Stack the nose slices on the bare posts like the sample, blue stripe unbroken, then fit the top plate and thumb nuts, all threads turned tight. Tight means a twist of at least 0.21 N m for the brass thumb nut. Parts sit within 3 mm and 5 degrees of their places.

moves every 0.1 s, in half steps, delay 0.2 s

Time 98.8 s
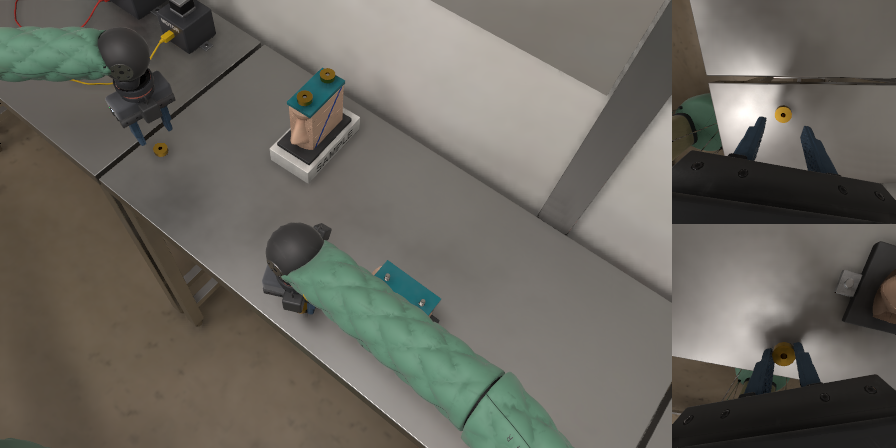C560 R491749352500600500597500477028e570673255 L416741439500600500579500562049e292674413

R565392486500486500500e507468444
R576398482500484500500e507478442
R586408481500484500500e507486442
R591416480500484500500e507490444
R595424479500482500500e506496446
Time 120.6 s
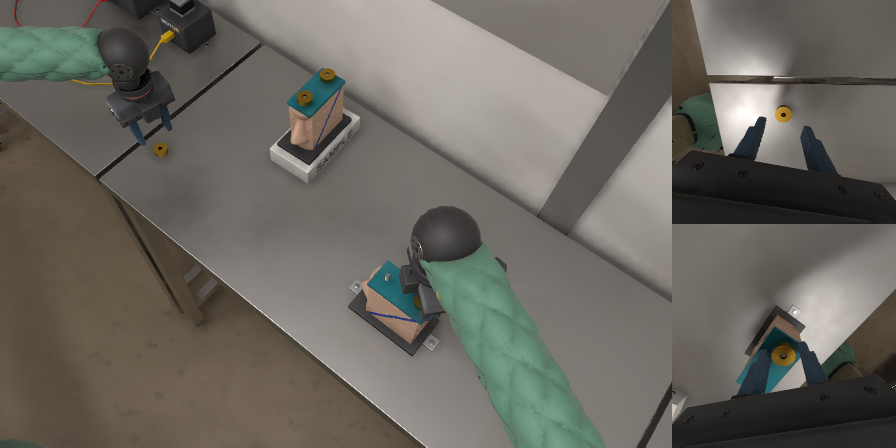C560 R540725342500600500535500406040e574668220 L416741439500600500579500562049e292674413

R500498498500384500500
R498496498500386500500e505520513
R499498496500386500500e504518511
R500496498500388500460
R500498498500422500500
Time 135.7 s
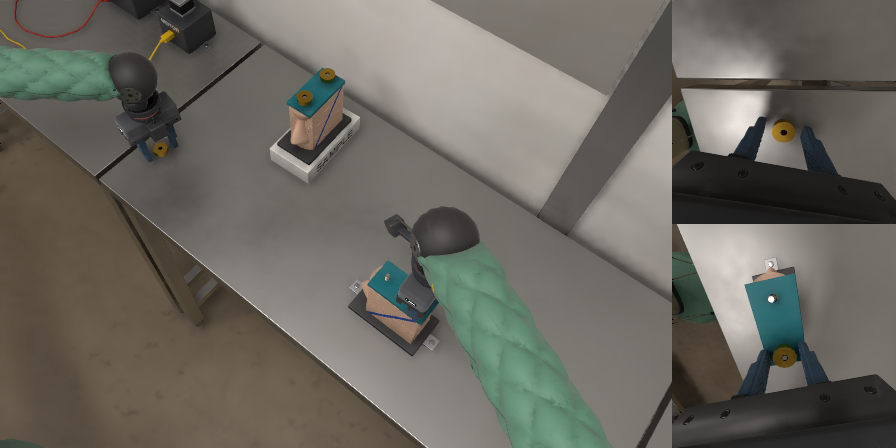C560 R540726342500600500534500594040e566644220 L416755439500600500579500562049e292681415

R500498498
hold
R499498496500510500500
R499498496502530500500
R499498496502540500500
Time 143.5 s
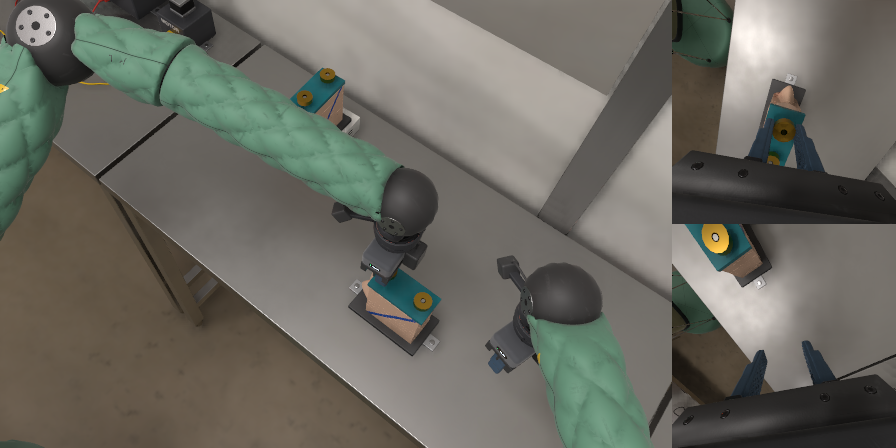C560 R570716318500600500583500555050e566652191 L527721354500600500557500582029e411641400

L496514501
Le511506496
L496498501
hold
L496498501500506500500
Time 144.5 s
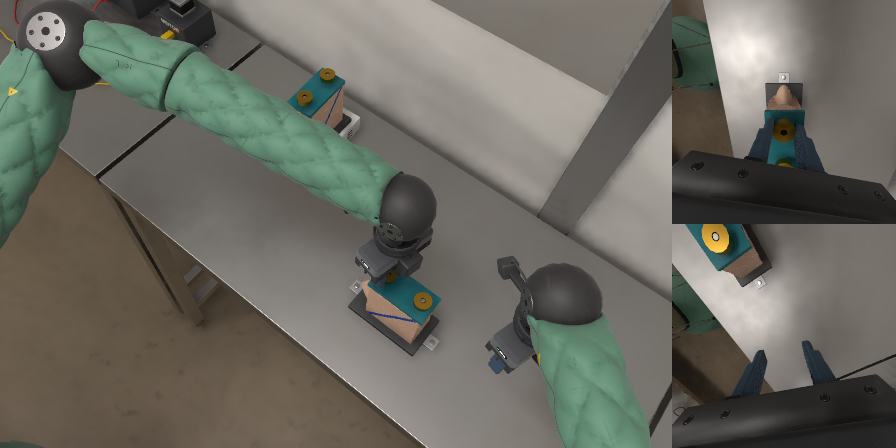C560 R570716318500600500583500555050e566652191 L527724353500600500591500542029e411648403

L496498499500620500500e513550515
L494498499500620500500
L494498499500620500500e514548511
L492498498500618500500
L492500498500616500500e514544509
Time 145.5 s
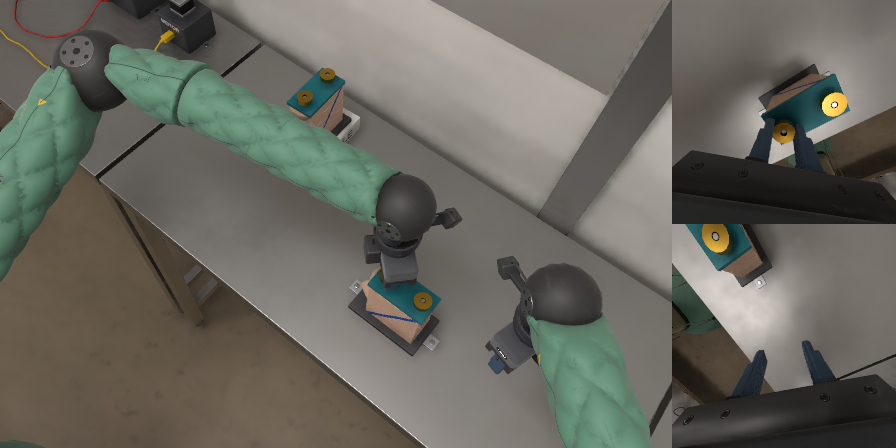C560 R570716318500600500583500555050e566652191 L527724353501600500490500400027e413667410

L491500502502614502500e514540503
L491500502502614502500e514534501
L493500503502614500500e514534501
L493500505502614500500
L493500505502616500500e512532501
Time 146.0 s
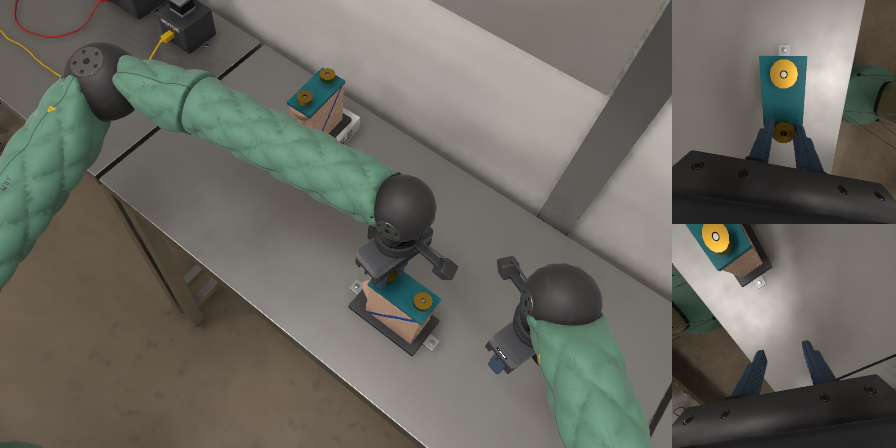C560 R570716318500600500583500555050e566652191 L527724353501600499410500456027e414674411

L495500505502614500500
L495500505502614500500e513526499
L495500505502616500500
L495500505502616498500e511522498
L497500505502616498500
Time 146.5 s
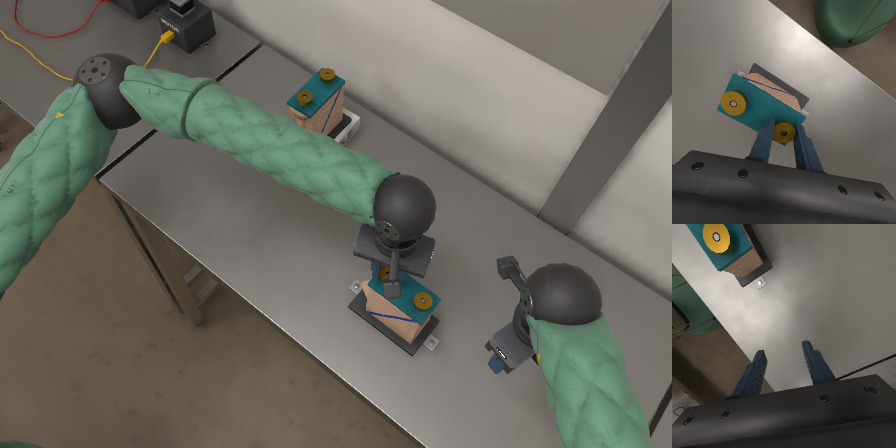C560 R570716318500600500583500555050e566652191 L527724353500600499416500554027e415680412

L497500503502612498500
L497500503500612500500e511524498
L497500503500612500513
L498500502500578498500
L498500502500536498500
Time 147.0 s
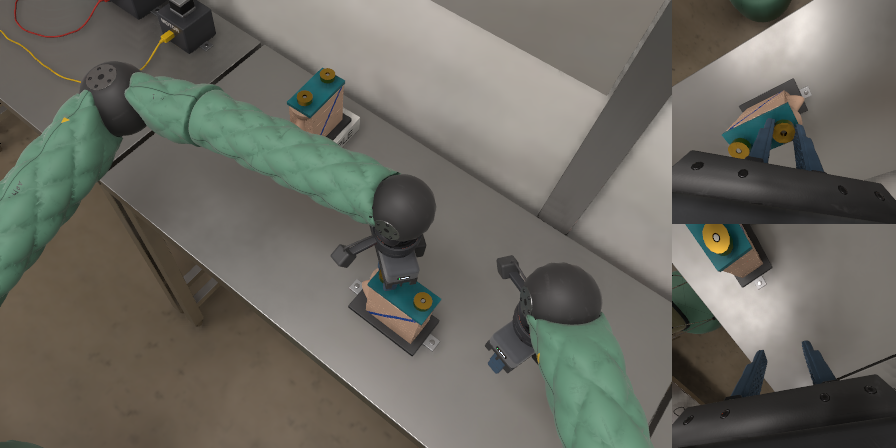C560 R570716318500600500583500555050e566652191 L527724353500600500501500600027e416685412

hold
hold
hold
hold
hold
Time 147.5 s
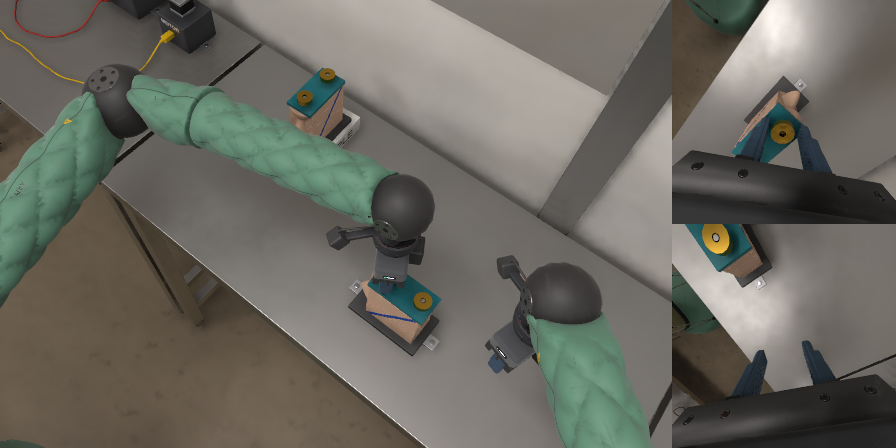C560 R570716318500600500583500555050e566652191 L527724354500600500516500599040e416686413

L498496500
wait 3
L496496499500456500500e507498495
L496496499500410500500
L498496500500388500500e505488495
L498498500500388500500
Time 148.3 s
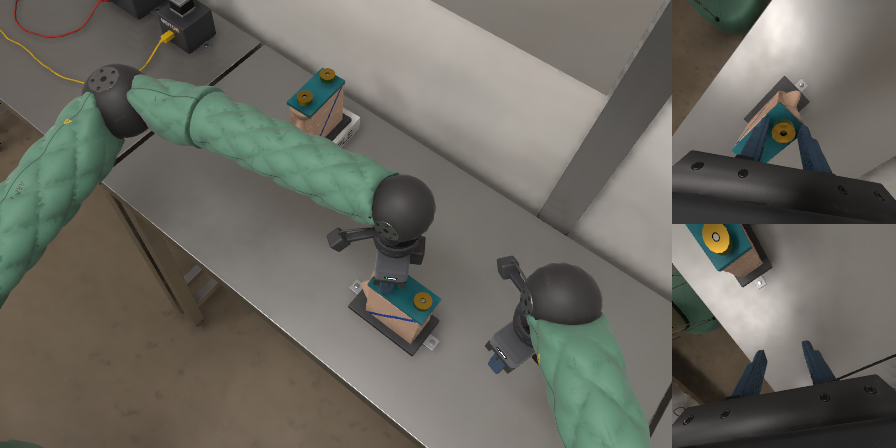C560 R570716318500600500583500555050e566652191 L527724353500600500496500600040e416684412

L498496500500386500500e505488495
L496498499500382500500
L496496499500384500500e503482495
L496498499500382500500
L498496502500382500500e506484493
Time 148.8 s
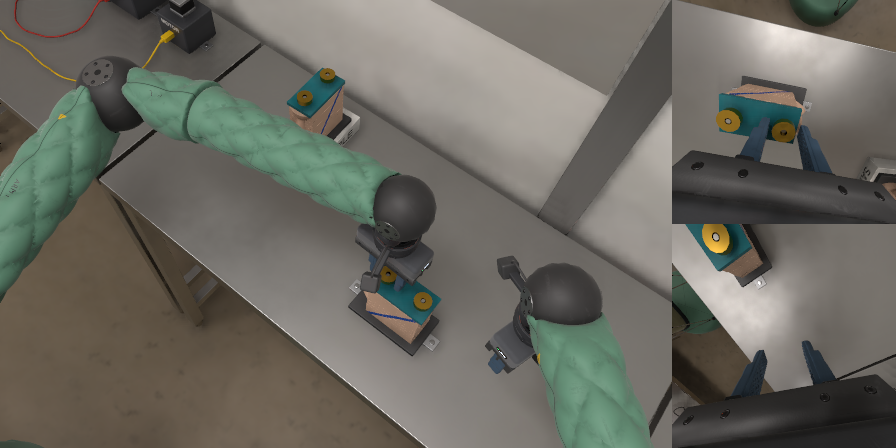C560 R570716318500600500583500555050e566652191 L527724353500600500413500549040e415679412

L498496500500382500500
L498496500500382500500e506482493
L496498499500382500500
L496496499500384500500e504480493
L496498499500382500500
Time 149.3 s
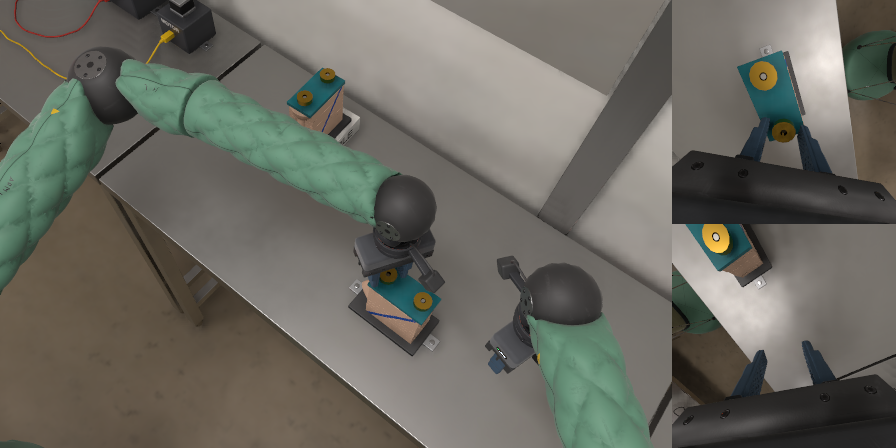C560 R570716318500600500583500555050e566652191 L527724353500600500414500449040e414673411

L498496500500382500500
L498496500500380498500e506480491
L498496500500384500500
L496494499500384500500e505474489
L496498499500382500500
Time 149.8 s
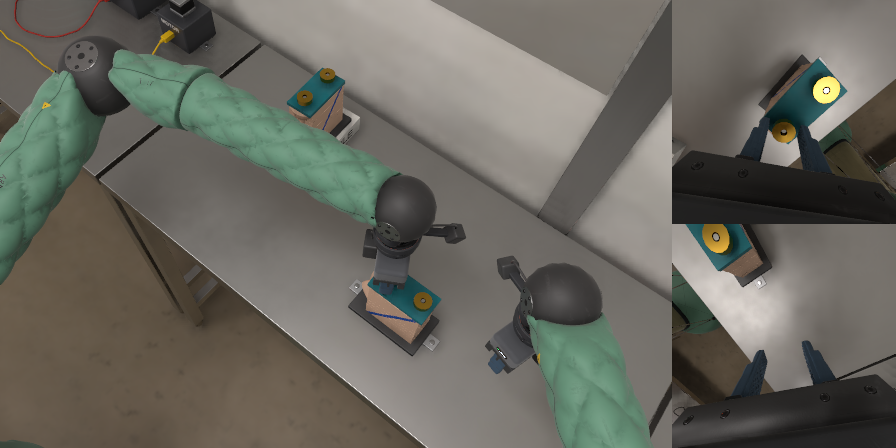C560 R570716318500600500583500555050e566652191 L527724353500600500503500400040e413666409

L496496501500382500500e505476489
L498498500500382500500
L498496500500380498500e506470485
L496496499500382498500
L496496499500382498500e506468483
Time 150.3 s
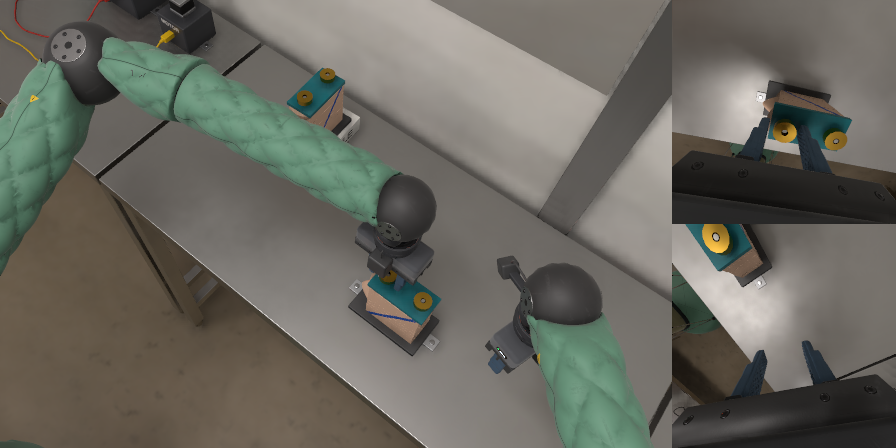C560 R570716318500600500583500555050e566652191 L527724353499600500588501453040e412657407

L496496499498384500500
L498496500500380500500e511466478
L498498500500382500500
L498496500500408500460e511472480
L496496501500454500500
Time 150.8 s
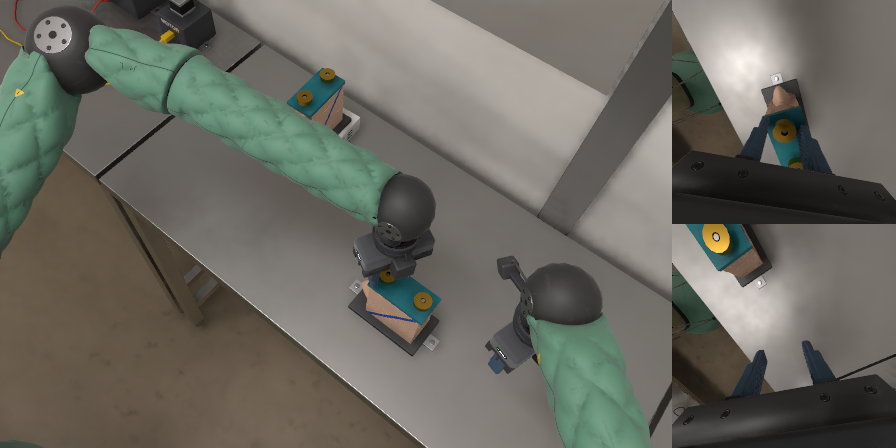C560 R570716318500600500583500555050e566652191 L527724353500600500584500554040e412646402

hold
hold
hold
hold
hold
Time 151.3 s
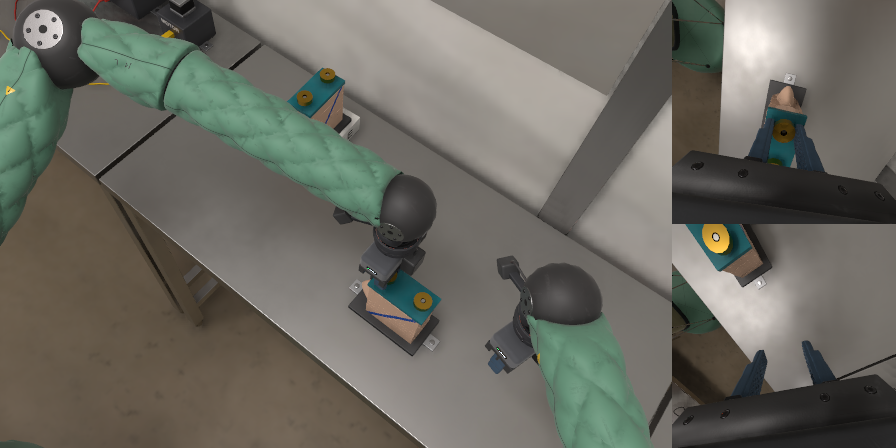C560 R570716318500600500583500555050e566652191 L527724353500600500563500577029e412644401

hold
L496498499500548498500
L496498499500596500500e512550519
L496498499500618500500
L496498499500622500500e514554518
L496498499498622500500
L497498497498622500500e515552514
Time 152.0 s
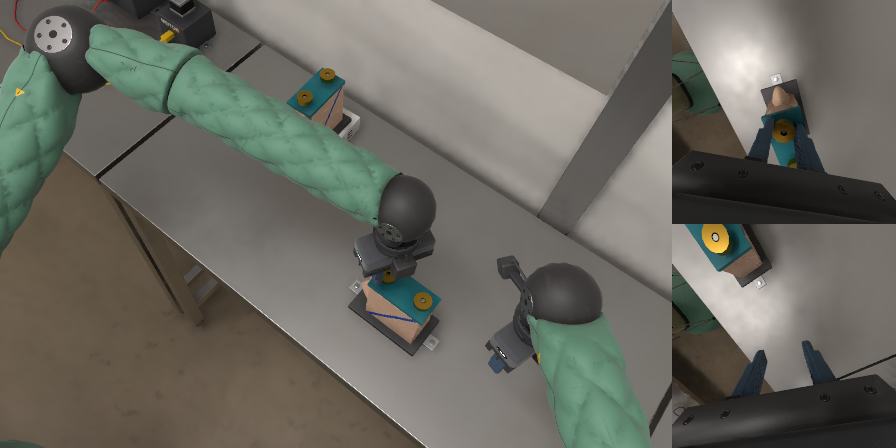C560 R570716318500600500583500555050e566652191 L527724354500600501599500515028e412652405

L496498499500618500500
L497498497500622500500e516548510
L496498499500618500500
L496498499500618500500e515544507
L496498499500614500500
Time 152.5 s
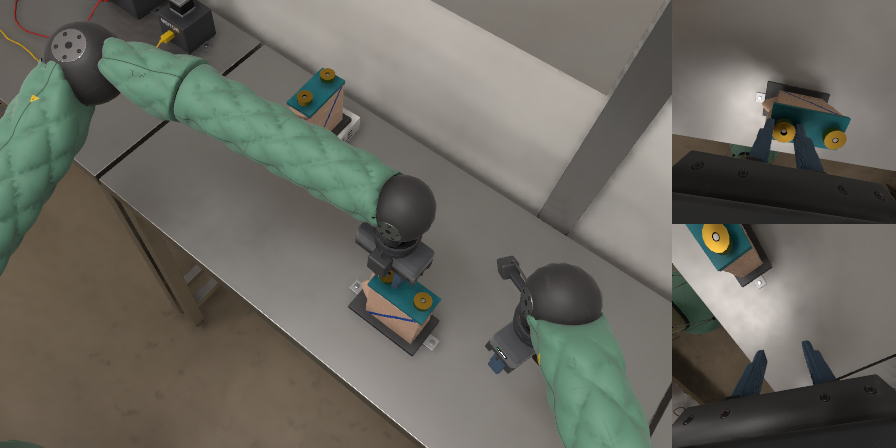C560 R570716318500600500583500555050e566652191 L527724353500600500560500420027e413662408

L496498499500614500500e513538505
L496498499500616500500
L496498501500616500500e514536503
L496498501500616500500
L496498501500612500500e514534501
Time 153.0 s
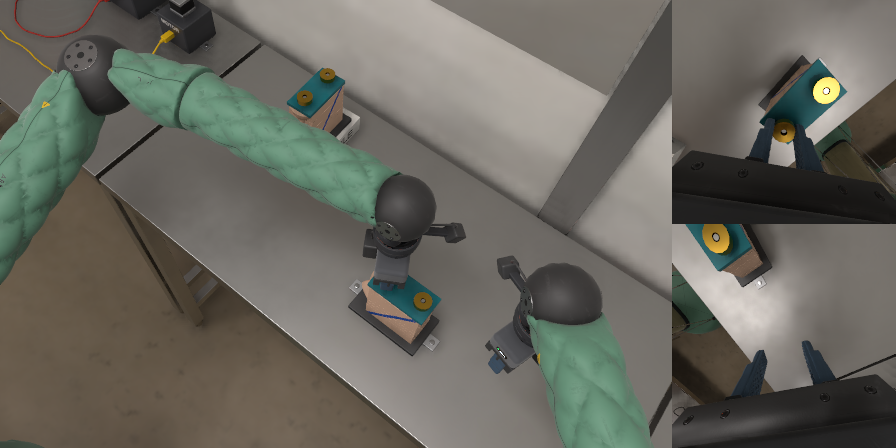C560 R570716318500600500583500555050e566652191 L527724353500600500462500408027e414670410

L496498501500614500500
L496498501500612500500e512530501
L496498501500612500500
L496498501500614500500e512532501
L496498501500616500500
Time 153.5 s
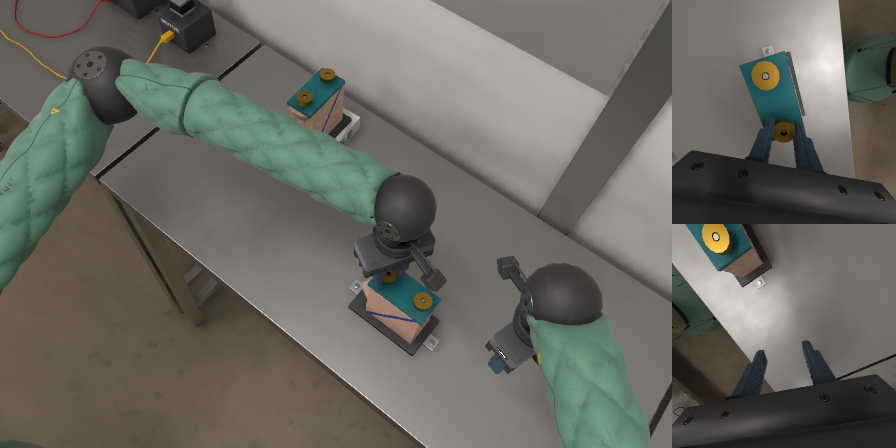C560 R570716318500600500583500555050e566652191 L527724353500600500401500483027e415676412

L496498501500614500500e513528499
L496498501500614500500
L496498501500614500500e511524498
L496498501500614500500
L496498501500612500500e511524498
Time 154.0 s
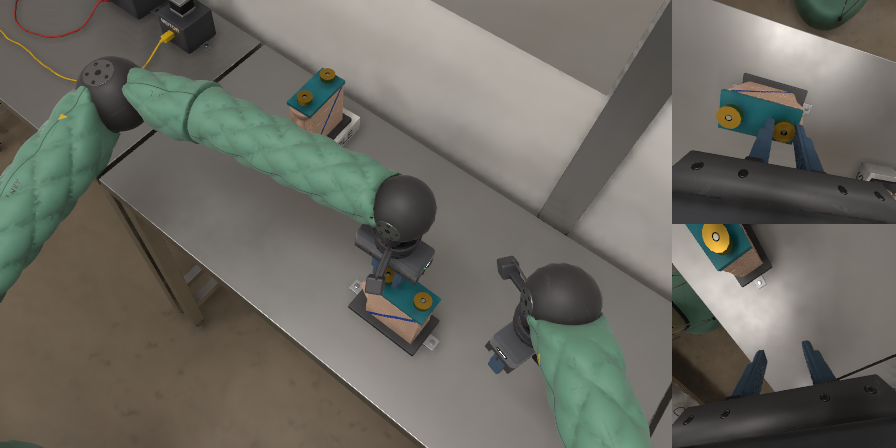C560 R570716318500600500583500555050e566652191 L527724353500600500435500576027e416682412

L496498501500614500500
L496498499500614500513e509520498
L496498499500578500500
L496498499500532500500
hold
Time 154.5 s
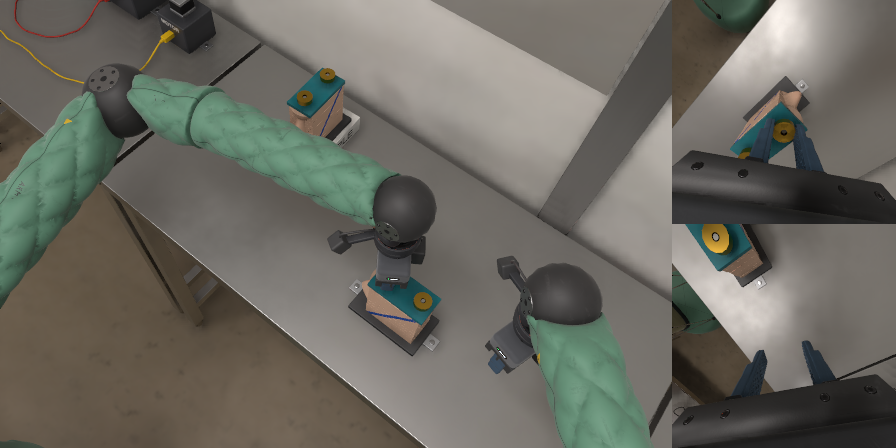C560 R570716318500600500583500555050e566652191 L527724353500600500521500598038e416685412

L498498500
hold
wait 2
L496496499500456500500
L496496499500410498500e505496497
L498496500500388498500
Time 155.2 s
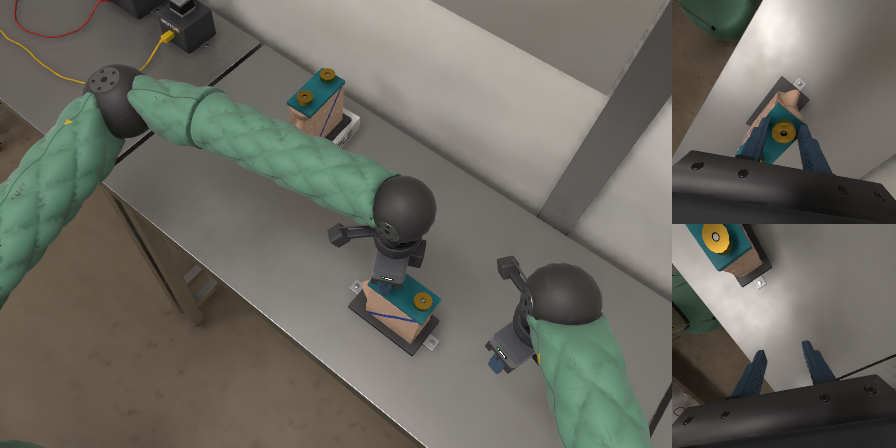C560 R570716318500600500583500555050e566652191 L527724353500600500522500598040e416686412

L498496500500386500500e505488495
L496498499500386500500
L496496501500384500500e505488495
L498496500500388500500
L498496500500386500500e505488495
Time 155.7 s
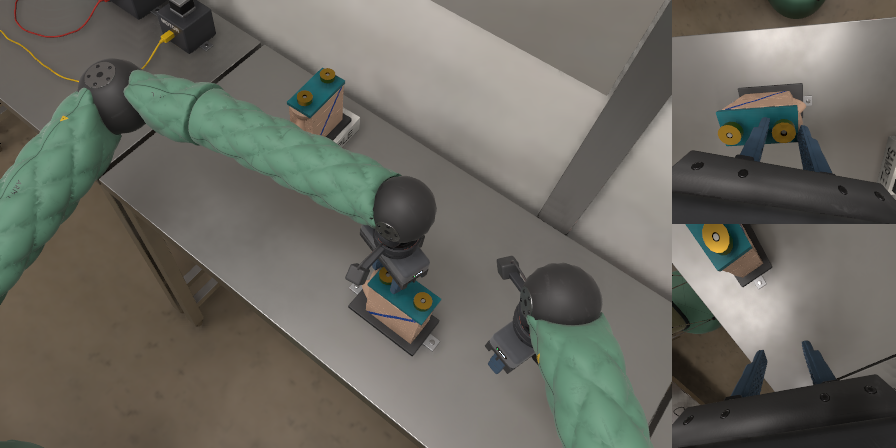C560 R570716318500600500583500555050e566652191 L527724353500600500430500572040e415681412

L496498499500388500500
L496496501500386498500e503482495
L498496500500386498500
L498496500500384500500e504480493
L496498499500388500500
